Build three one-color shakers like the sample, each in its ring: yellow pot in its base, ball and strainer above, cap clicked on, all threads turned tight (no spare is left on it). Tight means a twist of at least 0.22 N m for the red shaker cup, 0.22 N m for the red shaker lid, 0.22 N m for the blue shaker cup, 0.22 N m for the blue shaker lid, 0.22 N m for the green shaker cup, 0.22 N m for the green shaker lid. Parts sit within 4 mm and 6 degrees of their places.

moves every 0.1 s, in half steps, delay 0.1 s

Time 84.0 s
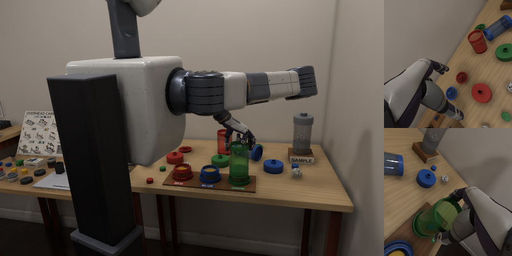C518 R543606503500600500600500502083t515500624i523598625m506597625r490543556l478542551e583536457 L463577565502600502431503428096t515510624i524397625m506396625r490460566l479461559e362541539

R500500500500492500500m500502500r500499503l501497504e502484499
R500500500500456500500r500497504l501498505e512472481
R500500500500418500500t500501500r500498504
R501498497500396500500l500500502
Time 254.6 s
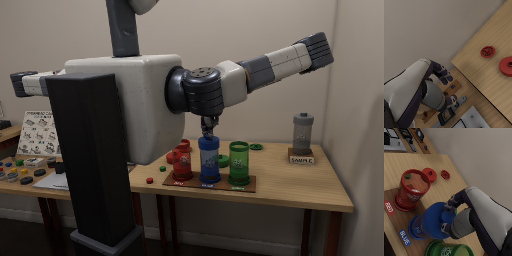C518 R513594511500600501472499596021t513526624i523561625m506562624r490543556l478542551e586514447 L421577575501600501452501412031t515476624i524430625m506430625r490460566l478461560e337532513

hold
R503524497t503523493i499488496m500490496
R503516497t501507499i500496499m500497499
R503508497t500499500i500501500m500501500
R501502497t500497500i499504500m500503500e498494501
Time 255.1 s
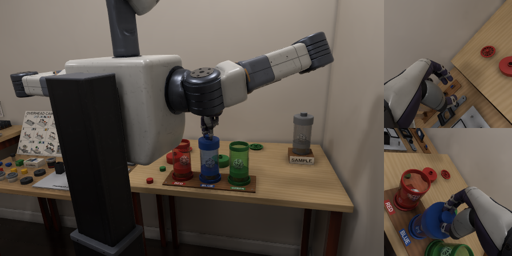C518 R513594511500600501472500596022t513525624i524561625m506562624r490543556l478542551e586514447 L421578576501600501452501412031t515476624i524430625m506430625r490460566l478461560e337532513

R501500497t500495500i500507500m500505500r500500501
Rt501488500i500516500m500514501r500499502l500499501
Rt502490500i500517500m500515501r500498506l501498505
R500498500t502495500i500515499m500509500r500499504l500498504
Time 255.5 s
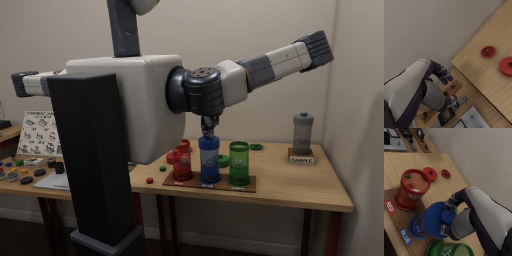C518 R514594511500600500472500596036t513519624i523569625m506569625r490542556l478542551e586513446 L421578576500600501452501412031t515476624i524430625m506430625r490460566l478461560e337532513

R500490500t501501500i500506499m500502500r500499506l501498504
R500476500t500503500i500498500m500499500r500499505l500499505
R500454500i500495501
R500440500
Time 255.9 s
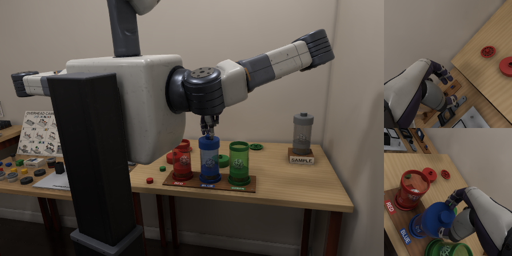C518 R514592511500600500472500596050t515515624i523582625m506578625r490540564l479539557e586511446 L421578576500600501452501412031t515476624i524430625m506430625r490460566l478461560e337532513

R500442500r500500501
R500458500i500499500e493464486
R500478500
hold
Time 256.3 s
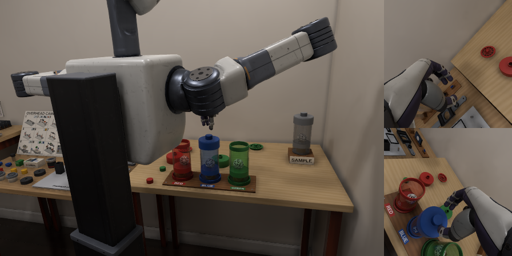C518 R514581510500600500472500596047t515516624i523578625m506578625r490540566l478539559e585504442 L421578576500600501452501412031t515476624i524430625m506430625r490460566l478461560e337532513

hold
hold
R500500500 B500500503
B500500514
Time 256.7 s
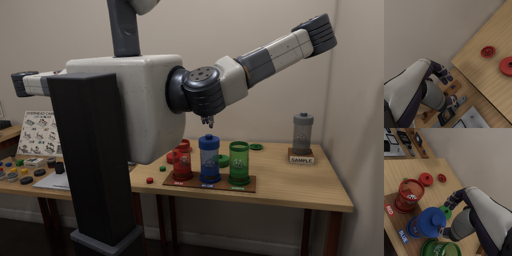C518 R514580510500600500472500596047t515516624i523578625m506578625r490540566l478539559e584502442 L421578576500600501452501412031t515476624i524430625m506430625r490460566l478461560e337532513

B500500528
B500500542
B500500553
B500500562
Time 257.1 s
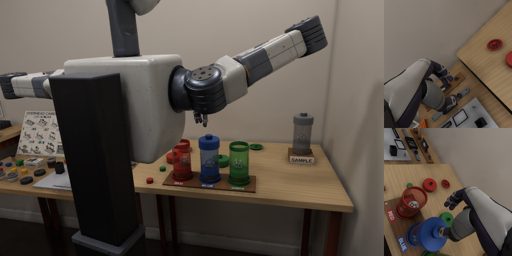C518 R505580516500600500463500593047t515516624i523578625m506578625r490540566l478539559e583502452 L407578572500600501461501408031t515476624i524430625m506430625r490460566l478461560e330532503

B500500569
B500500572
B500500572
B500500568
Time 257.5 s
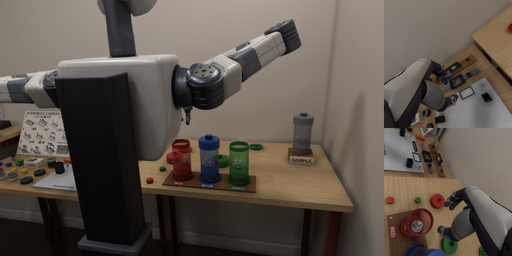C518 R485580526500600500444500583047t515516624i523578625m506578625r490540566l478539559e575502478 L377578560500600501481501402031t515476624i524430625m506430625r490460566l478461560e317532477

B500500560
B500500551
B500500540
B500500526
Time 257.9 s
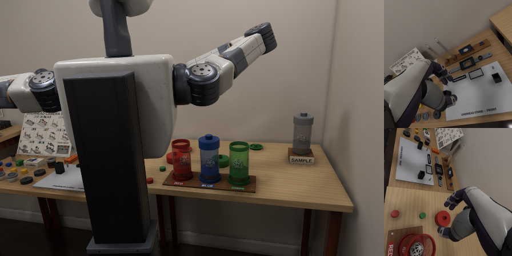C518 R467580530500600500430500572047t515516624i523578625m506578625r490540566l478539559e563502501 L355578545500600501499501400031t515476624i524430625m506430625r490460566l478461560e310532451

B500500512
hold
hold
hold
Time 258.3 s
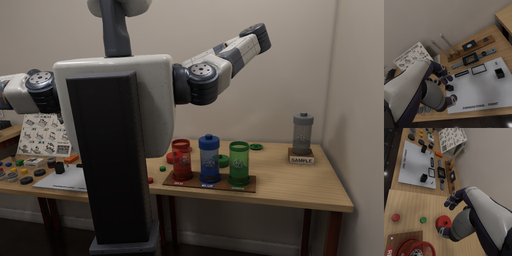C518 R464580531500600500428500569047t515516624i523578625m506578625r490540566l478539559e559502506 L351578541500600501502501400031t515476624i524430625m506430625r490460566l478461560e309532444

hold
hold
R504510516500498500500t500504500i500495500m500495500
R511520534500496500500
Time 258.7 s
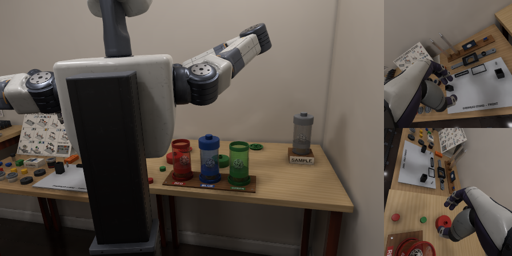C518 R464580531500600500428500569046t515516624i523577625m506577625r490540566l478539559e559502506 L351578541500600501502501400031t515476624i524430625m506430625r490460566l478461560e309532444

R521538563500494500500t500504500i500495500m500495500
R527552586500490500500t501500500i500499500m500500501
R532564603500488500500t501507499i500496499m500497499r500500499l501500499e498542518
R531568608500488500500t500502500i500499500m500499500r500500501l501500500e495546521
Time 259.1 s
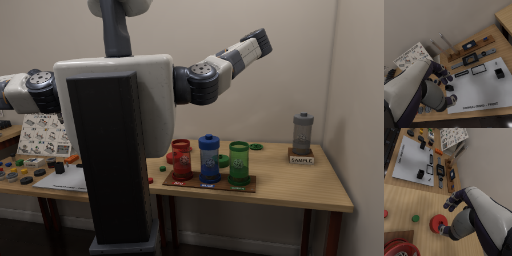C518 R468589544500600500424500565038t515520624i523572625m506573626r490540566l478539559e560507507 L351578541500600501502501400031t515476624i524430625m506430625r490460566l478461560e309532444

R531568608500488500500t500506499i500497500m500496499r500500499l500500499e494562524
R533568612502488499500t500498500i500501500m500501500r500500501l500500501e490568525
R534566609503488501500t500499500i500501500m500501500
R534568611503486501500t500498501
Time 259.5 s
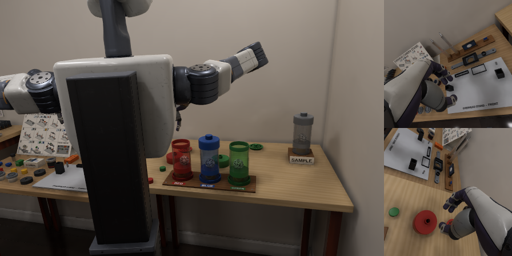C518 R474602566500600499419501559032t515524624i523570625m506571625r490540566l479539559e558518512 L351578541500600501502501400031t515476624i524430625m506430625r490460566l478461560e309532444

R534568611502486499500
R532568610502486499500
R530566598502488499500
R523562581502492499500
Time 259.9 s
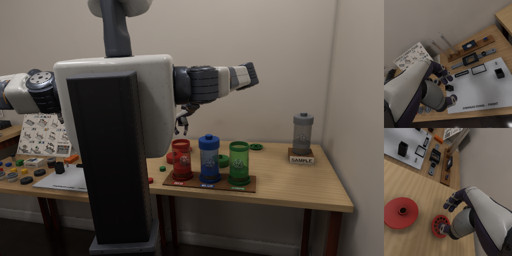C518 R481616588500600499414500551034t515522624i523571625m506572625r490540566l479539560e551536518 L351578541500600501502501400031t515476624i524430625m506430625r490460566l478461560e309532444

R515548552502494499500
R507532525
R503516509
hold
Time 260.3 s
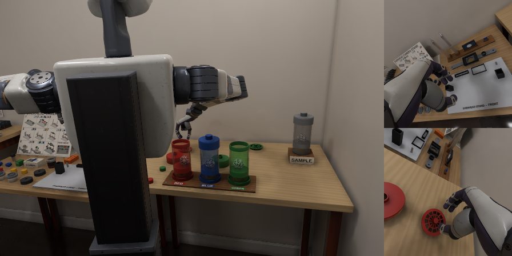C518 R484625598500600499412500548034t515522624i523571625m506572625r490540566l479539560e542549521 L351578541500600501502501400031t515476624i524430625m506430625r490460566l478461560e309532444

hold
hold
R500512500
R500528500e490512502
R500550500e481526501
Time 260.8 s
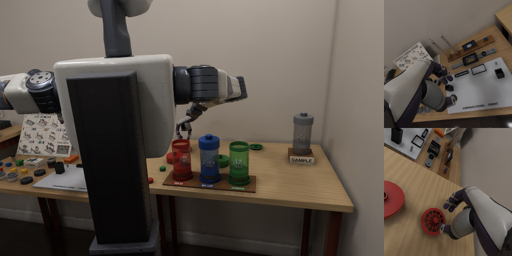C518 R484626598500600500412500548034t515522624i523571625m506572625r490540566l479539560e542550521 L351578541500600501502501400031t515476624i524430625m506430625r490460566l478461560e309532444

R501560502e475536501
R500556500
R498538501
R500518500
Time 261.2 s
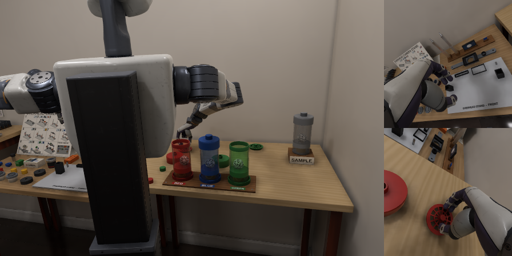C518 R484637598500600499412500548034t515522624i523571625m506572625r490540566l479539560e537556521 L351578541500600501502501400031t515476624i524430625m506430625r490460566l478461560e309532444

hold
hold
hold
hold
hold
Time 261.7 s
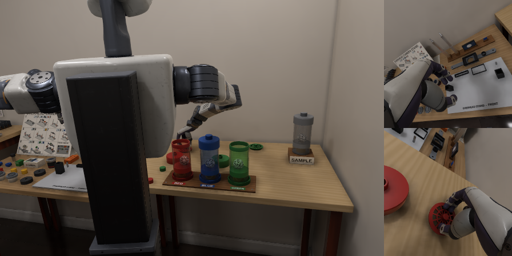C518 R484639598500600500412500548034t515522624i523571625m506572625r490540566l479539560e536558521 L351578541500600501502501400031t515476624i524430625m506430625r490460566l478461560e309532444

R500500500t500505500i500496500m500496500
hold
Rt500505500i500496500m500496500
Rt500505500i500496500m500496500
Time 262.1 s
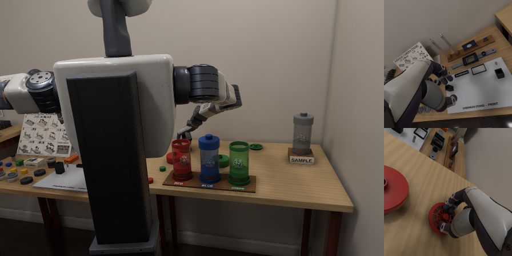C518 R484639598500600500412500548026t515527624i523568625m506568625r490540566l479539560e536558521 L351578541500600501502501400031t515476624i524430625m506430625r490460566l478461560e309532444

Ri500496500m500496500
Rt500504500i500496500m500496500
Rt500504500i500496500m500496500
Rt500505500i500496500m500496500
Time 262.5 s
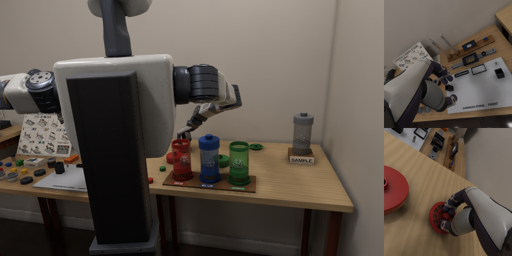C518 R484639598500600500412500548017t515531625i523563625m506563625r490540566l479539560e536558521 L351578541500600501502501400031t515476624i524430625m506430625r490460566l478461560e309532444

Rt499505500i500495500m500496500
Rt499505500i500495500m500495500
Rt499500500i500495500m500501500
Rt501505498i500499499m500499499
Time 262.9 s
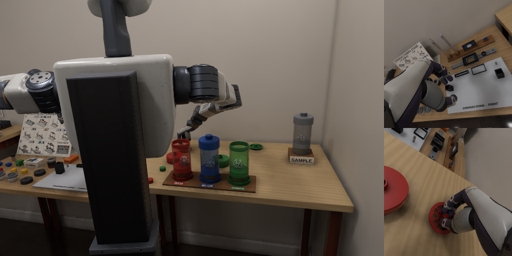C518 R484639598500600500412500548009t515535625i524558626m506560626r490540566l479539560e536558521 L351578541500600501502501400031t515476624i524430625m506430625r490460566l478461560e309532444

Rt501512496i499497498m500496498r500500498l500501498
Rt502514495i499496498m500494497r500500497l501500497
R500494500t501512496r500500497l501500497
R500482500r500500497l501500497
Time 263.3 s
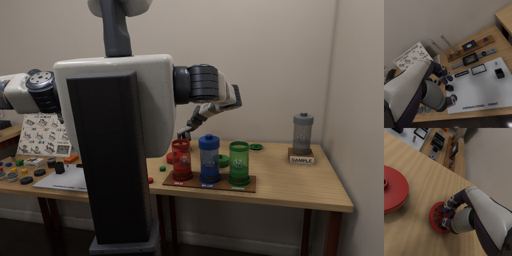C518 R484639598500600500412500548007t515537624i524558625m506560625r490540564l479539558e536558521 L351578541500600501502501400031t515476624i524430625m506430625r490460566l478461560e309532444

R500460494500498500500i499494498r500500497
R499436481500494500500m499494498r500500497l500500498
R501414463500490500500r500500497l500500498e560436489
R500398447500486500500e568424481
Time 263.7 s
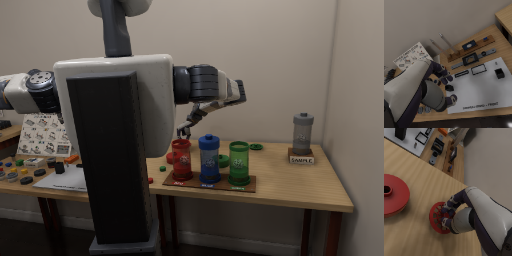C518 R484630596500600500411500546007t515537624i524558625m506560625r491540561l479539555e541553521 L351578541500600501502501400031t515476624i524430625m506430625r490460566l478461560e309532444

R500392436500484500500t501512496m500493497r500501497l500501498e568424475
R500392432500482500500t501514495i498494498m500492497l500501498e562432471
R500392430498480501500t501515495i498493498e555436469
R499394428498480501500i498493497r499501499l500501499e548442468
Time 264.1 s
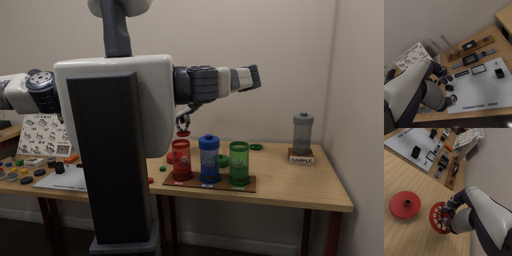C518 R484609583500600501407500536007t515537624i523558625m506560625r491541558l479540552e554538516 L351578541500600501502501400031t515476624i524430625m506430625r490460566l478461560e309532444

R500402423498480501500l500501499e546452464
R499420415498482501500m500492496r499501499e545458460
R499448400498482501500
R499472387498482501500
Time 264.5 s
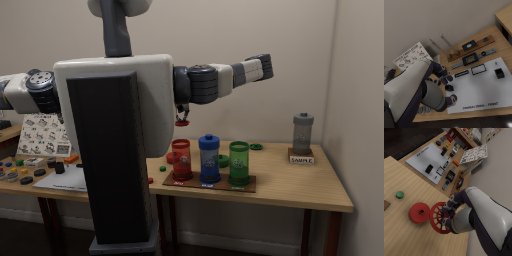C518 R484591567500600501403500523006t515537624i523558625m506560625r490542557l478541551e564528509 L351578541500600501502501400031t515476624i524430625m506430625r490460566l478461560e309532444

R500490379498480501500r500502499l500501500
R500498372497480499500e542492451
R499500370497480499500e538492452
R498500373498482501500e535498451
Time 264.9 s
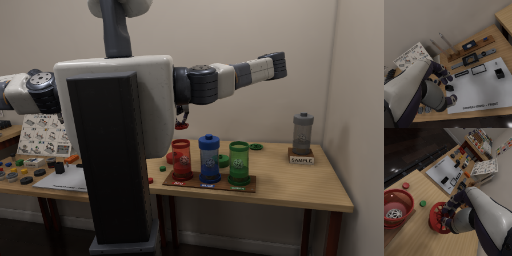C518 R484588542500600500400500510006t515537624i523558625m506560625r490543556l478542551e573526499 L351578541500600501502501400031t515476624i524430625m506430625r490460566l478461560e309533444

R499508387498484501500e529506457
R499518404498486501500e522512466
R500522436500490500500e512506481
R500524466e504506492
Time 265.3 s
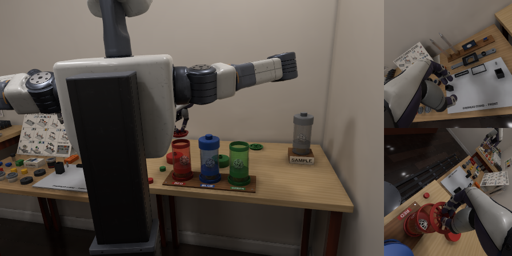C518 R483590521500600500400500499006t515537624i523558625m506560625r490543556l478542551e579526490 L351578541500600501502501400031t515476624i524430625m506430625r490460566l478461560e309532444

R500518487e503506497
R499510498498500501500
hold
hold
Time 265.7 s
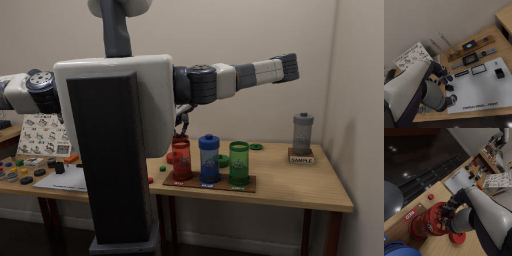C518 R483593518500600500400500498006t515537624i523558625m506560625r490543556l478542551e580527488 L351578541500600501502501400031t515476624i524430625m506430625r490460566l478461560e309532444

R502504499
R502510499
R504520500
R504526500
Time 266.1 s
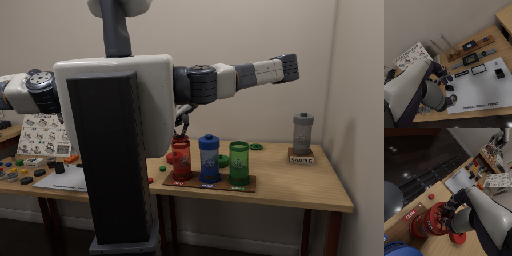C518 R484595518500600500400500498006t515537624i523558625m506560625r490543556l478542551e580528488 L351578541500600501502501400031t515476624i524430625m506430625r490460566l478461560e309532444

R502522499
R500512500
R498506501
hold
